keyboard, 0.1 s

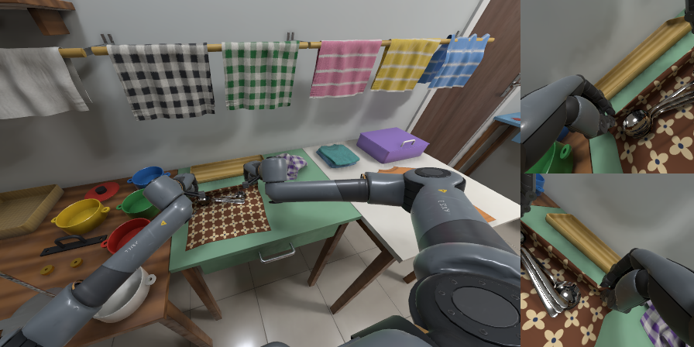R -41 490 526, -12 97 19, -43 -22 88, 0, tips 17 43 121, 24 55 124, 6 53 122, -14 43 56. L -254 492 466, -3 97 24, 15 24 -96, 0, tips 18 -43 122, 24 -57 124, 6 -53 123, -14 -43 56. Base. Head -17 40. Camera 1320, 0 64 77, 100 0 0

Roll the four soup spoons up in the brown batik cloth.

R> d2 r1 s2 i1 L> d1 r1 s3 i1
